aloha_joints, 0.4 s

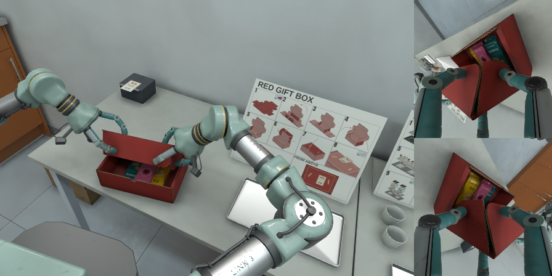R joints 99 45 -85 100 -82 76 116, 509 -90 149, 4 66 -75, -10 75 65, 69, tips 0 -42 147, 37 21 147, -37 22 146. L joints 82 42 -60 106 -104 91 127, 502 84 150, 11 -65 -75, 3 76 -65, 68, tips 0 42 147, 37 -21 146, -37 -21 147. Torso joints 189. Base. Camera -18 -334 746, 72 17 -67, 29 -96 6
[1.434, 0.740, -1.043, 1.845, -1.809, 1.585, 2.220, 0.48, 0.000, 0.042, 0.147, 0.037, -0.021, 0.146, -0.037, -0.021, 0.147, 1.721, 0.787, -1.486, 1.743, -1.426, 1.323, 2.029, 0.48, 0.000, -0.042, 0.147, 0.037, 0.021, 0.147, -0.037, 0.022, 0.146, 0.189, 0.000, 0.000, 0.000]

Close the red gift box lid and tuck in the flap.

[1.526, 0.757, -1.184, 2.053, -2.066, 1.651, 2.367, 0.46, 0.000, 0.041, 0.146, 0.035, -0.019, 0.146, -0.037, -0.021, 0.147, 1.822, 0.804, -1.607, 1.976, -1.730, 1.293, 2.276, 0.47, 0.000, -0.041, 0.146, 0.036, 0.020, 0.146, -0.037, 0.021, 0.147, 0.189, 0.000, 0.000, 0.000]
